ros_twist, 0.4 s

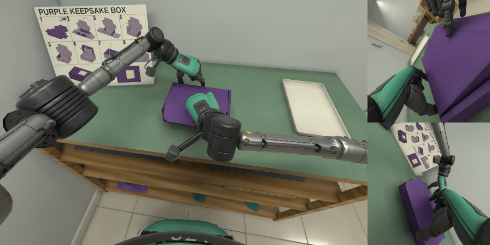R 438 -25 93, 46 -16 -88, 81 47 34, 61, tips 15 -5 124, 15 98 125, 6 43 75, -10 40 66, -22 39 60. L 629 -4 58, 25 -18 -95, 25 96 -12, 46, tips 15 -5 124, 15 -89 125, 6 -43 75, -10 -40 66, -22 -39 60. Base. Head 3 47. Camera 119 4 471, 61 3 -79, 5 -100 0

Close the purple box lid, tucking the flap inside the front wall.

right_twist: {linear: {x: 0.025, y: 0.000, z: 0.001}, angular: {x: 0.08, y: -0.45, z: 0.30}}
right_gripper: {position: 0.060}
right_thumb: {thumb_x: 0.000, thumb_y: 0.000, thumb_z: 0.000}
right_index: {index_x: 0.000, index_y: 0.000, index_z: 0.000}
right_middle: {middle_x: 0.000, middle_y: 0.000, middle_z: 0.000}
right_ring: {ring_x: 0.000, ring_y: 0.000, ring_z: 0.000}
right_little: {little_x: 0.000, little_y: 0.000, little_z: 0.000}
left_twist: {linear: {x: 0.000, y: 0.000, z: 0.000}, angular: {x: 0.00, y: 0.00, z: 0.00}}
left_gripper: {position: 0.046}
left_thumb: {thumb_x: 0.000, thumb_y: 0.000, thumb_z: 0.000}
left_index: {index_x: 0.000, index_y: 0.000, index_z: 0.000}
left_middle: {middle_x: 0.000, middle_y: 0.000, middle_z: 0.000}
left_ring: {ring_x: 0.000, ring_y: 0.000, ring_z: 0.000}
left_little: {little_x: 0.000, little_y: 0.000, little_z: 0.000}
cmd_vel: {linear: {x: 0.000, y: 0.000}, angular: {z: 0.000}}
head: {pan: 0.00, tilt: 0.00}
